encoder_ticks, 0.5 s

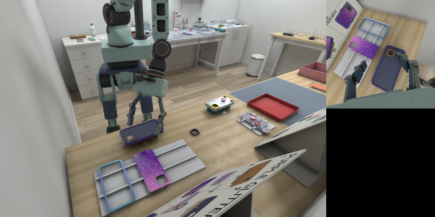R joints -30 47 -19 111 120 -15 116, 576 9 92, 38 -36 -85, -65 -76 2, 101. Torso joints 431. Camera 1052 -67 498, -79 25 -57, 30 95 1
1707,2583,1826,3312,3413,1873,3368,101,431

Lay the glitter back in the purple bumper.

1523,2718,1499,3365,3457,2281,3245,98,431
